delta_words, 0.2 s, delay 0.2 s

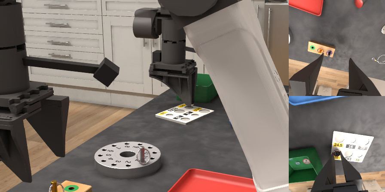R 100 343 1102, -2 100 1, -39 0 -92, 19. L -133 246 554, 0 100 -1, -35 -1 -94, 75. Camera 1169, -1 29 96, 100 3 0

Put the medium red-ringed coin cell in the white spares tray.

R left 2 down 4 away 1 close 4 L right 0
